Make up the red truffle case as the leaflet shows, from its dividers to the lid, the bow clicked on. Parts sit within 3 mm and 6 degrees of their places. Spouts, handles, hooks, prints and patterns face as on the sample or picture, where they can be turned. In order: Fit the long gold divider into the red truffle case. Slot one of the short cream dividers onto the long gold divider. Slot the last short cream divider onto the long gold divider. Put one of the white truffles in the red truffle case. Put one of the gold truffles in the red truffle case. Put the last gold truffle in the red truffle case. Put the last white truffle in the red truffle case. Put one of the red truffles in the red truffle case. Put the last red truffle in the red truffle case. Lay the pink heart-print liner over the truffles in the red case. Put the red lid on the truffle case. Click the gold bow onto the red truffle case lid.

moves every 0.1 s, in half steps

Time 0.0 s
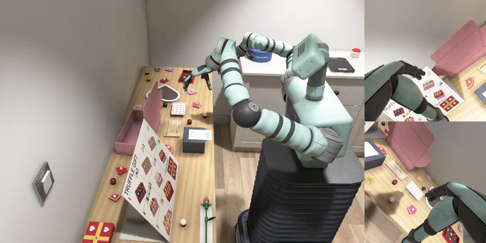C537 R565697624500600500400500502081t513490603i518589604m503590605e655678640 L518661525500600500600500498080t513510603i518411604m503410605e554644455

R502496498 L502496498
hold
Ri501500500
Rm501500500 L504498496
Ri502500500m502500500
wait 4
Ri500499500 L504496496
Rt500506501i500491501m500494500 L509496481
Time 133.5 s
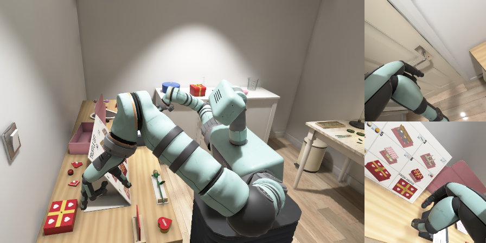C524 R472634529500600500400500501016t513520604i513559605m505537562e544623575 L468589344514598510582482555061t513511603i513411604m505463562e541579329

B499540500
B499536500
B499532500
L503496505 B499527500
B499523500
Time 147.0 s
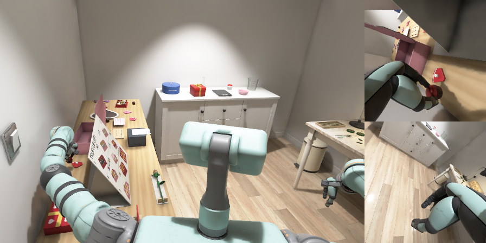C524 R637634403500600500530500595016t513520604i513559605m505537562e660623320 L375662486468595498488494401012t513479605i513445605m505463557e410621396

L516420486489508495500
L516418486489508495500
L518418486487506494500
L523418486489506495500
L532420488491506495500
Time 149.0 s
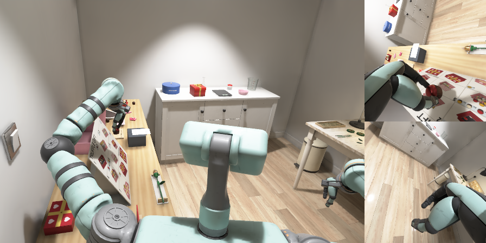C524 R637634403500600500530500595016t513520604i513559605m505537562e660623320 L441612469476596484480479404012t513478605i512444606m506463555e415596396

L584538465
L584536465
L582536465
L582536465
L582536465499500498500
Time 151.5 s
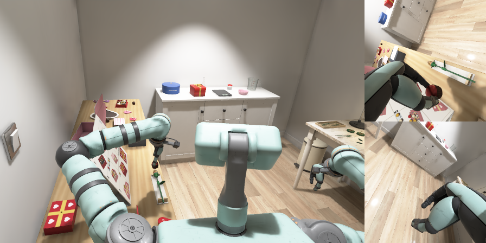C524 R635634425500600500513500599016t513520604i513559605m505537562e673623348 L483634444481596479498478402012t513478605i512444606m506463555e428596390

B507466558
B507463562
B507460567
B508459570
B509457573
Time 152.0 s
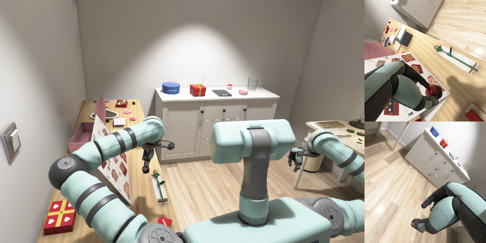C524 R627634454500600500488500599016t513520604i513559605m505537562e682623388 L474634435486596475522478405012t513478605i512444606m506463555e435596369

B509455576
B509454579
B510453581
B510452582
B510451583
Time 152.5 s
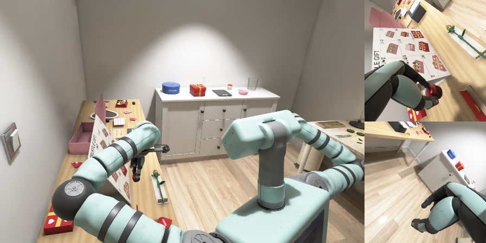C524 R608634485500600500459500591016t513520604i513559605m505537562e680623439 L467634421495596472549478416012t513478605i512444606m506463555e449596347

B510451583
B511451583
B511451583
B510452582
B510453581
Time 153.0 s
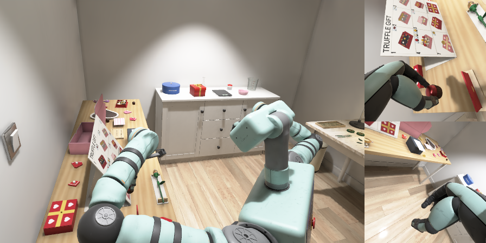C524 R578634511500600499432500573016t513520604i513559605m505537562e661623490 L465634406504596472573478436012t513478605i512444606m506463555e471596329

B509454578
B509455576
B509457573
B508459570
B507461566
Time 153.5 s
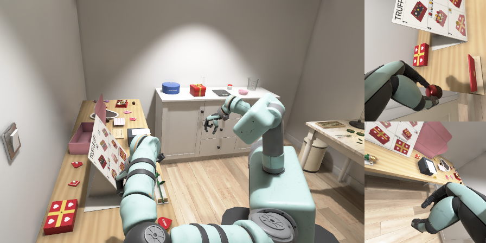C524 R545634524500600499414500551016t513520604i513559605m505537562e631623528 L467634391512596474589478459012t513478605i512444606m506463555e495596320

B507464561
B507466557
B506469552
B505472548
B504476542
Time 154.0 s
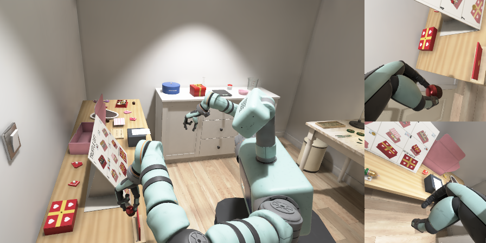C524 R519634528500600499405500531016t513520604i513559605m505537562e602623549 L471634382517596477595478479012t513478605i512444606m506463555e514596317

B503479536
Lt499494498i501507498 B503482530
B502485524
B502489518
B501493511
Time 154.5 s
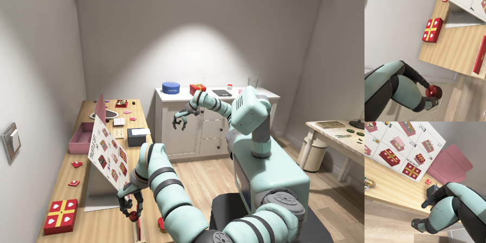C524 R506634528500600499402500521016t513520604i513559605m505537562e586623558 L474634377520596479597478490012t512479604i512445605m506463555e524596318

B500497505
B500498501
B501496500
Lt502493499i501506499 B502492500
B502488500
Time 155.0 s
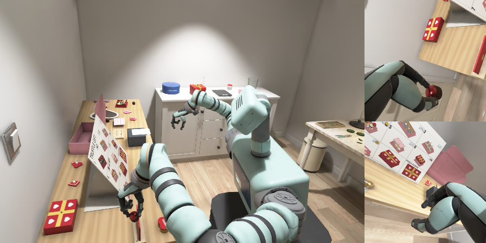C524 R505634528500600500402500520016t513520604i513559605m505537562e584623560 L474634377520596479597478491012t512479604i513445605m506463555e524596320

B502483500
L503496503 B503479499
B504476499
B505472500
B505468500
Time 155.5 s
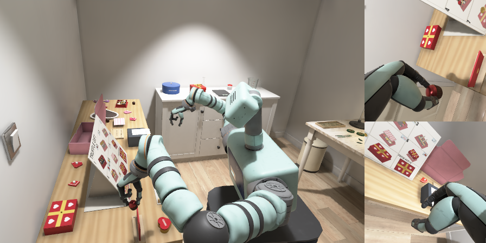C524 R502634541500600500402500520016t513520604i513559605m505537562e581623572 L471634390520596479597478490012t513479605i513445606m506463555e521596332

B505465500
B506462500
B507458500
B507455499
B507452499
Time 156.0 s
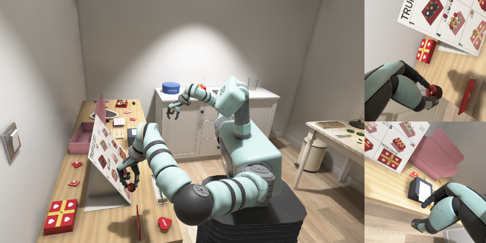C524 R496634562500600500402500520016t513520604i513559605m505537562e576623594 L465634411520596479597478490012t513479605i513445606m506463555e515596353

B508449500
B509446500
B509443499
B509441499
B509439500
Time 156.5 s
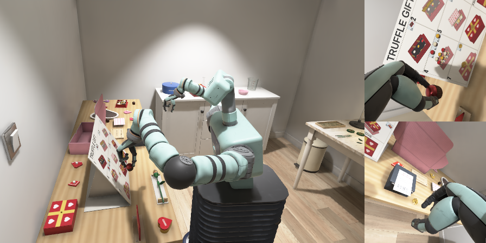C524 R488634592500600500402500520016t513520604i513559605m505537562e568623624 L457634441520596479597478490012t513479605i513445606m506463555e507596383

B510437500
B510434500
B511433499
B511432499
B511430499
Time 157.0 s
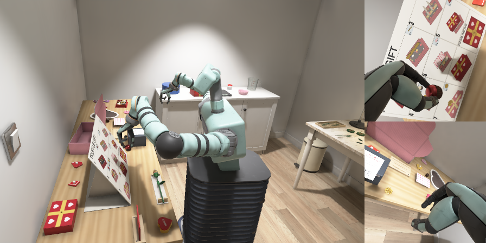C524 R479634628500600500402500520016t513520604i513559605m505537562e559623659 L448634478520596479597478490012t513479605i513445606m506463555e498596419

B511428500
B511428500
B511427499
B512427499
B512426500
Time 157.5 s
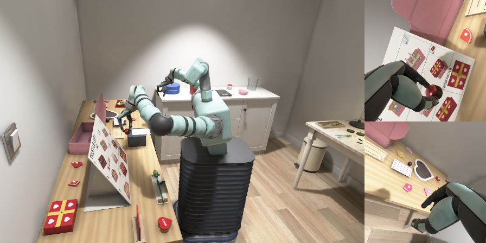C524 R470634668500600500402500521016t513520604i513559605m505537562e549623699 L438634517519596479597478490012t513479605i513445606m506463555e487596459

B511426500
B511426499
B512427499
B512428500
B511428500
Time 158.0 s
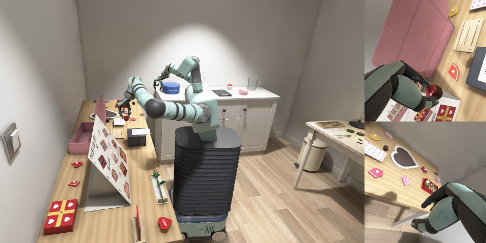C524 R459634708500600499402500521016t513520604i513559605m505537562e539623739 L427634558519596479597478490012t513479605i513445606m506463555e477596499

B511428499
B511430499
B511432500
B510433500
B510434499
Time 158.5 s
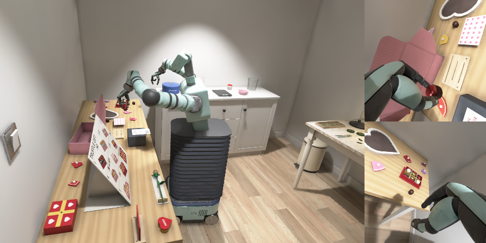C524 R450634746500600499402500521016t513520604i513559605m505537562e530623777 L418634596520596479597478490012t513479605i513445606m506463555e467596537

B510436499
B510439500
B509441500
B509443499
B509446499
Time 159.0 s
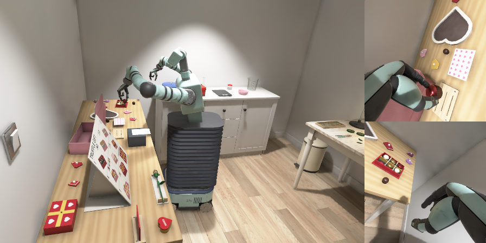C524 R442634780500600499402500521016t513520604i513559605m505537562e522623810 L409634629519596479597478489012t513479605i513445606m506463555e459596570

B508449500
B507452500
B507455500
B507458500
B506461500
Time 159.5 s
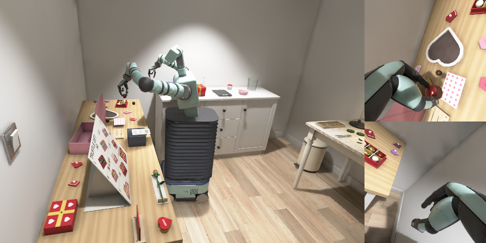C524 R436634806500600499402500521016t513520604i513559605m505537562e516623836 L403634655519596479597478489012t513479605i513445606m506463555e452596596

B505465499
B505468499
B505472500
B504476500
B503480500
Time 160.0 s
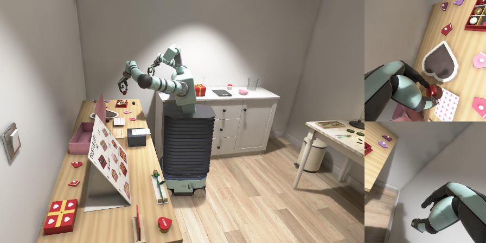C524 R432634822500600499402500521016t513520604i513559605m505537562e512623852 L399634672519596479597478489012t513479605i513445606m506463555e448596612

Lt500494499i501507498 B502483500
B502487500
B502491500
B501495500
hold
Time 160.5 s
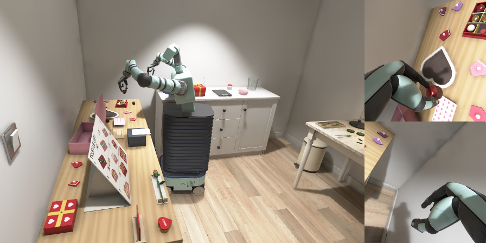C524 R430634829500600499402500521016t513520604i513559605m505537562e510623859 L397634678519596479597478489012t513479605i513445605m506463555e447596619

hold
hold
hold
hold
R495480488500494500500 L500508516501504502500
